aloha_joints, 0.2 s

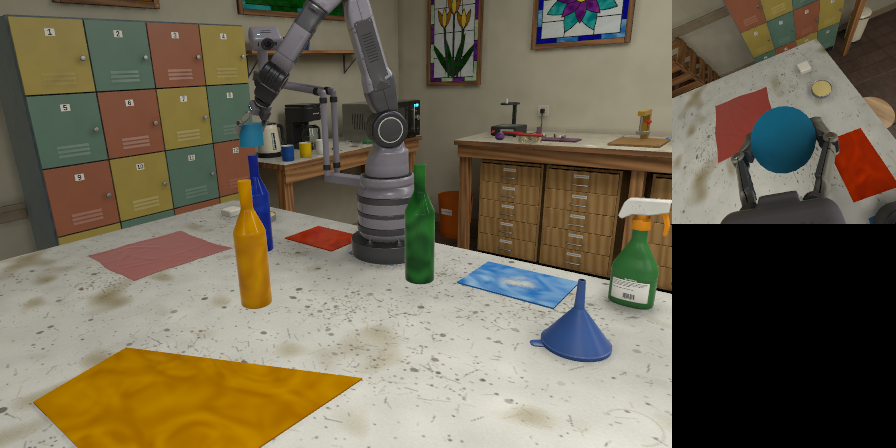R joints 39 9 134 -80 40 -54, 196 -320 351, -11 -73 -67, -99 15 0, 64. Camera 1031 778 481, -70 -66 -29, -68 74 -5
[0.677, 0.155, 2.341, -1.404, 0.705, -0.936, 0.69]

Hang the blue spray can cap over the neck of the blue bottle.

[0.674, 0.157, 2.341, -1.406, 0.706, -0.931, 0.66]
